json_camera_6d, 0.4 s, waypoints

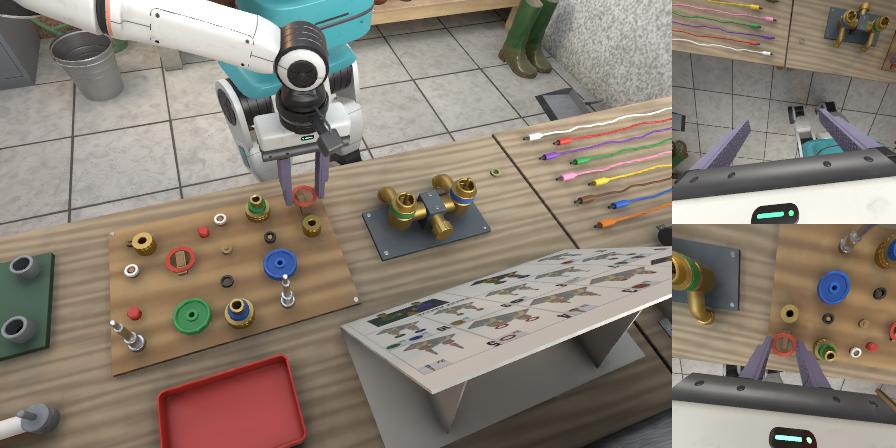R -56 -53 682, -6 56 83, -95 23 -22, 45. L 306 -468 638, -6 56 83, -82 45 -36, 128. Base. Camera 1429, 6 -56 -83
{"right": {"position": [-0.056, -0.053, 0.682], "rotation": [0.312, 0.798, -0.516, -0.948, 0.229, -0.220], "gripper": 0.045}, "left": {"position": [0.306, -0.468, 0.638], "rotation": [0.568, 0.701, -0.431, -0.821, 0.446, -0.357], "gripper": 0.128}, "base": [0.000, 0.000, 0.000]}

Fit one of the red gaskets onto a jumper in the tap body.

{"right": {"position": [0.026, -0.081, 0.638], "rotation": [0.313, 0.798, -0.516, -0.948, 0.229, -0.221], "gripper": 0.035}, "left": {"position": [0.306, -0.468, 0.638], "rotation": [0.568, 0.701, -0.431, -0.821, 0.446, -0.357], "gripper": 0.128}, "base": [0.000, 0.000, 0.000]}
